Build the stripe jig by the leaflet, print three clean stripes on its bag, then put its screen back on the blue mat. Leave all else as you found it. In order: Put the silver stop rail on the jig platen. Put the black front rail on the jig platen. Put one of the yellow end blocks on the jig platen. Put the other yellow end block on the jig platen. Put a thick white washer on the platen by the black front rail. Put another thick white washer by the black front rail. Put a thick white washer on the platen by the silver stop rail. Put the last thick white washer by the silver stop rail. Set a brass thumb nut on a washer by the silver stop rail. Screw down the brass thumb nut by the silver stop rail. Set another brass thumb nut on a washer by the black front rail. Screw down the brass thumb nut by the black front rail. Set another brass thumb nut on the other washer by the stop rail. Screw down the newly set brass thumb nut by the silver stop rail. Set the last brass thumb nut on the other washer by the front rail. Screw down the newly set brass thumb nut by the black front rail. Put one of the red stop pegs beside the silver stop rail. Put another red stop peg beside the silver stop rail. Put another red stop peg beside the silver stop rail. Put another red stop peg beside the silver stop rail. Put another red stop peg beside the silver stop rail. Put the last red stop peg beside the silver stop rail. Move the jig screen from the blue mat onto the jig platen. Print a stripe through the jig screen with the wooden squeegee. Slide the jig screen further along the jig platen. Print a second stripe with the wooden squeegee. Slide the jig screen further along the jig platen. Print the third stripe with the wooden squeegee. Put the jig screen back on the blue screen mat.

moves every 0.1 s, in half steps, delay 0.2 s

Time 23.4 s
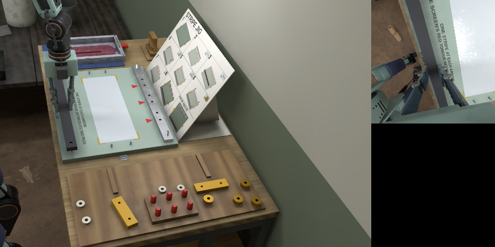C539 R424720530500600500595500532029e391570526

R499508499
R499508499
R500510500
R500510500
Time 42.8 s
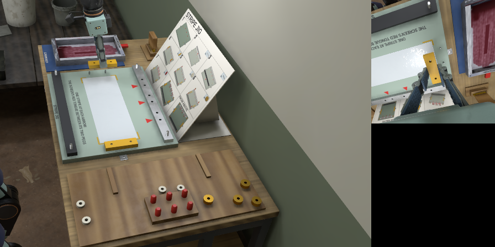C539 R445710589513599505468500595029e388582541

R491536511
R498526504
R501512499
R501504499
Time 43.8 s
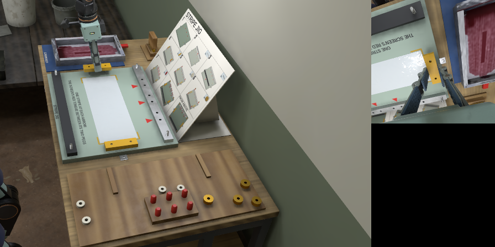C539 R440719595513599505468499595029e388589546

R499508501
R500506500
R500504500
R500504500
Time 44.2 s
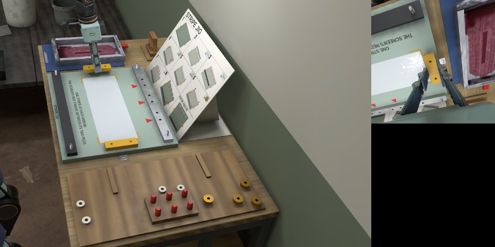C539 R440720595513599505468499595029e388590547

R500506500
R500506500
R500508500
R500510500
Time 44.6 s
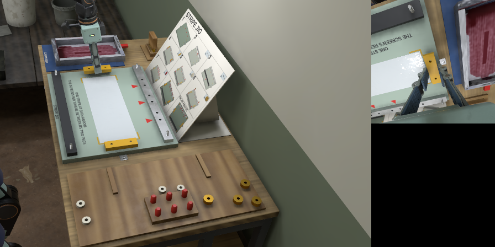C539 R440722595513599505468499595029e388590547

R500510500
R500508500
R500506500
R500504500
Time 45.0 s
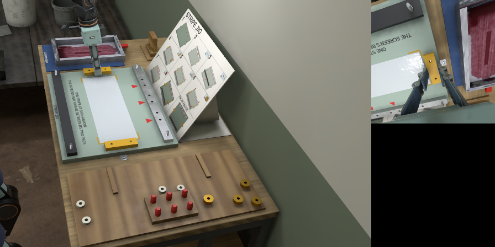C539 R440724595513599505468499595029e389592548

hold
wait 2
R500500500499500501511
hold
hold
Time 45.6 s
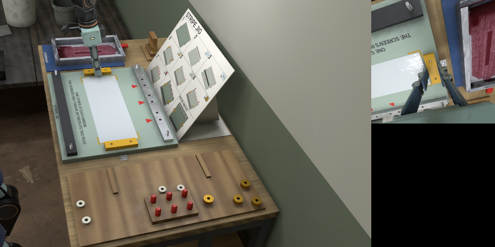C539 R440724595513599505468499595029e389592548

hold
R500494500
R500482500
R500462497
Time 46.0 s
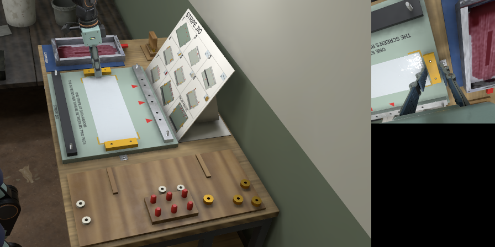C539 R440724595512599505468500595040e389593548

R503442492500502500500e481466482
R511440479500508500500
R521458457501514501500
R535478434503522503495
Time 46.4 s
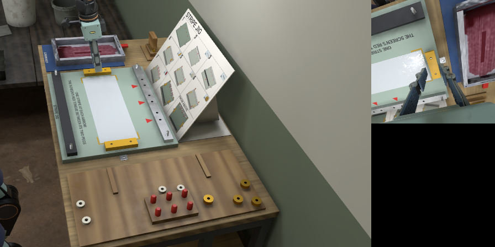C539 R440717594512599505469499595040e387588545

R546492410503528503500
R551498398501532504500
R554500390503536506500
R557500387503538506500
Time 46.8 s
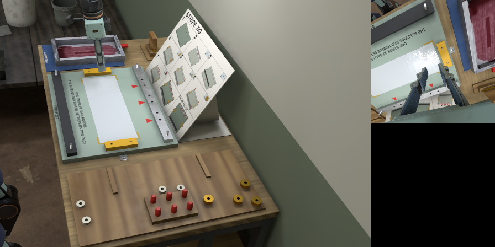C539 R447710581512599505484497599035e390580538

R556500386501538504500
R557500387501536504500
R556500388501536504500
R557500387501536504500e541500468
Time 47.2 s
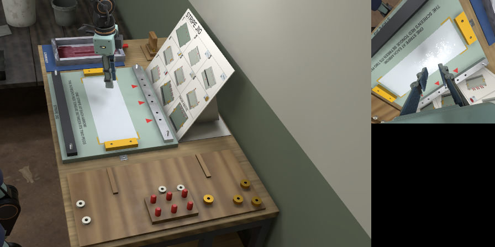C539 R458710560509600504508495600035e400576530

R556500386500536503500e541504468
R554500387500538503500e546506467
R556500388500538503500
R556500391500536503500
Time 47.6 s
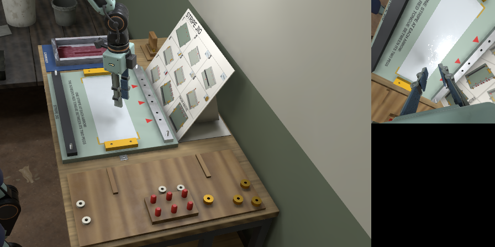C539 R472710532507600503538494592035e410576521

R554502390501536504500
R556500386501536504500
R556500388500536503500
R556500388497538503500
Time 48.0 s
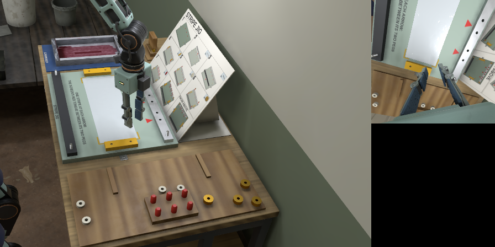C539 R484710507504600503563495578035e421578513

R556500386497538503500
R556502388500536503500e552542462
R554502392500534503500
R549510405499532501500
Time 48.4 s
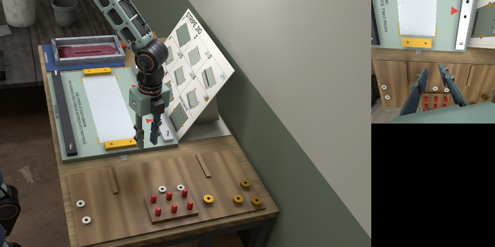C539 R497710483502600501582498557035e432585504

R538524423499526501500
R527540446500518500500
R516550470499510499500
R506548486
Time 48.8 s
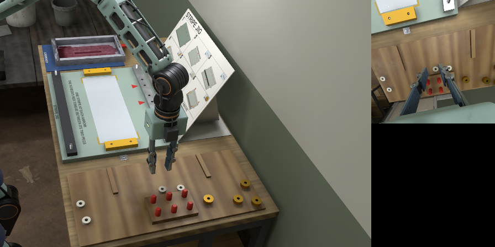C539 R507713462499600501593500537035e443595495

R503534497
R500520500
R500508500
hold
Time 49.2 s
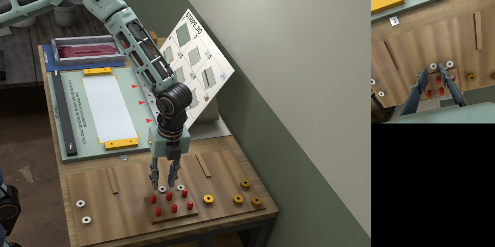C539 R509722458500600501595500533035e447602492

hold
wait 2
R499502501
R500506503
R501508504501500499500
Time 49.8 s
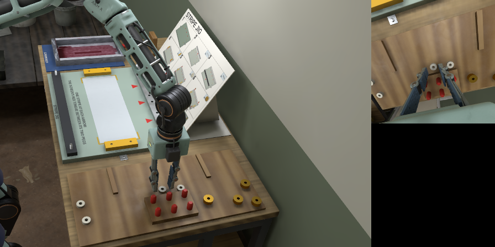C539 R509724458500600501594500533035e447603492

R500510503
R500510500
R500510500
R501510501
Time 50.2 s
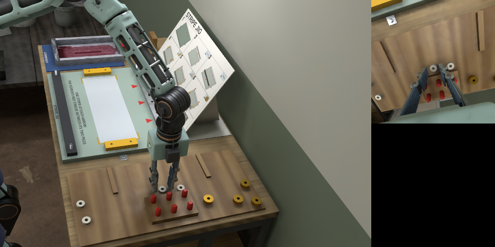C539 R509725459501600501594499533035e448603492

R500512500
R500510500
hold
hold
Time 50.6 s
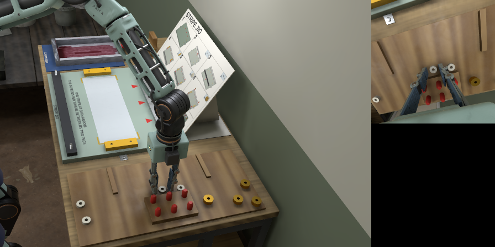C539 R509727459501600501594499533035e448604492

R500502500500500500465
hold
hold
hold
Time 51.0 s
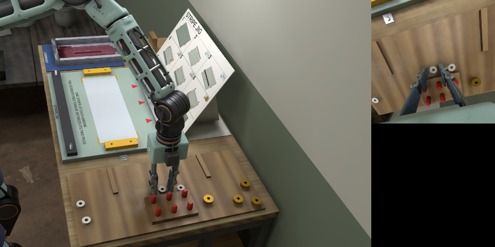C539 R509728459500600501594499533034e448605492

hold
hold
hold
hold
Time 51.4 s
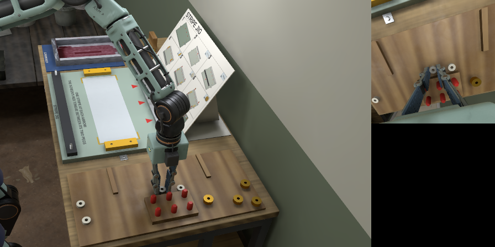C539 R509728459500600501595499533021e448605492

R500488500
R499472501
R496446504
R492430509
R479434527
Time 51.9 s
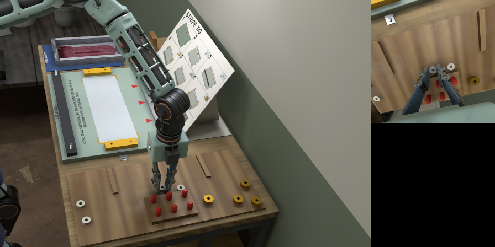C539 R509725459501600501594499533021e447603492

R462452545e462456539
R444474566
R430490584
R424498592
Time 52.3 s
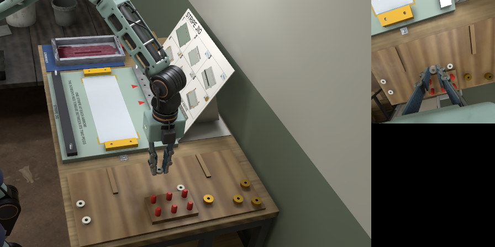C539 R505712464501600501594498533021e440592497

R423500593
R420500596
R418500597
R418498597
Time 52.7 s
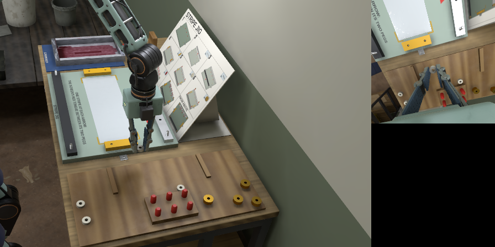C539 R488711483501600501595499533021e428582508

R421500598
R420500596e432482547
R418500597e430486544
R420500599e429486537
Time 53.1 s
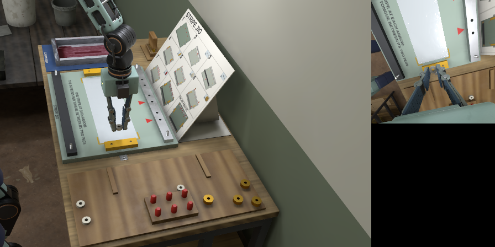C539 R471711505501600501595499532021e413575517

R421500595499500501500e432490532
R421500595e432492529
R420500596e432496529
R421500598e431500527
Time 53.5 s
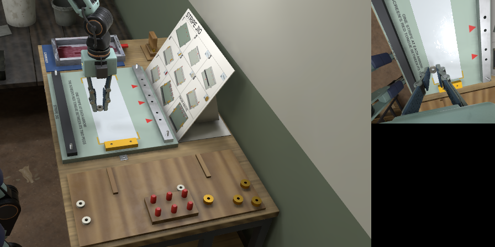C539 R453711526500600500595499532021e398573526

R422500596e432502526
R420500596e432506523
R418500597e434508522
R420500596e435512521
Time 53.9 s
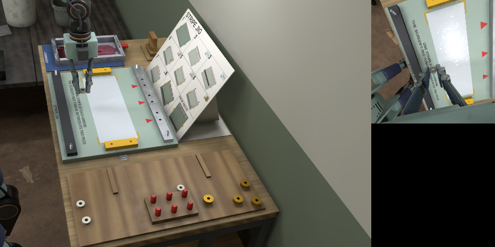C539 R435711547500600500595500532021e382573533

R423500593
R429500588
R438502574
R454510557
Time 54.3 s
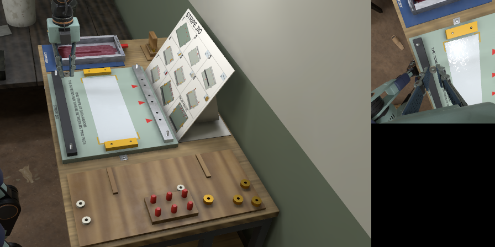C539 R417711568500600500595500532021e367576538

R471518537
R485522519
R496520504
R500512500
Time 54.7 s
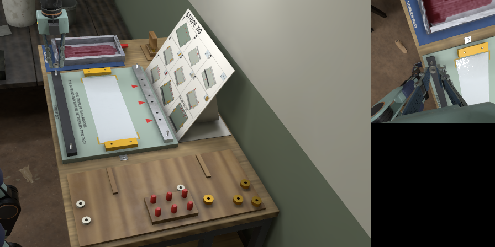C539 R406713581499600500595501533021e360580542

hold
R500500500
hold
hold
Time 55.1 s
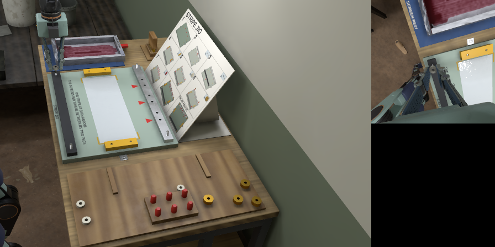C539 R406715581499600500595501532021e361582543

R500502503
R498504504501500499500
R498506504503500500500
R499508501
R500508500
R500506500
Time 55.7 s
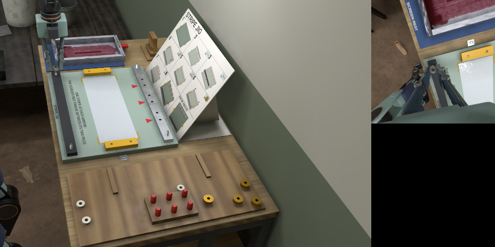C539 R406716582499600501595500533021e361582543

R500504500
R500506500
R500506500
R500510500
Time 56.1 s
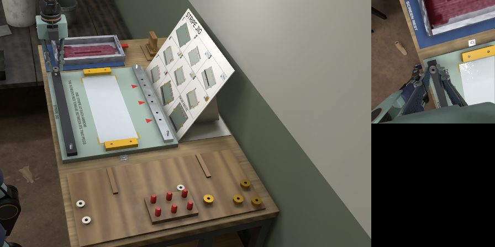C539 R406718582499600501595500533021e361582544

R500510500
R500510500
R500510500
R500510500
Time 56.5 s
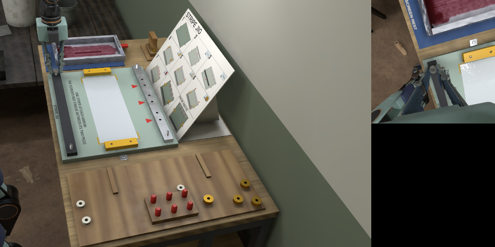C539 R406720582499600501595500532021e362583545

R499510501
R499508501
hold
hold
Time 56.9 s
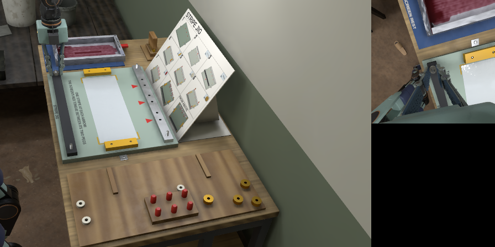C539 R405722582499600501595500532021e362585546

hold
hold
R500502500500500500511
hold
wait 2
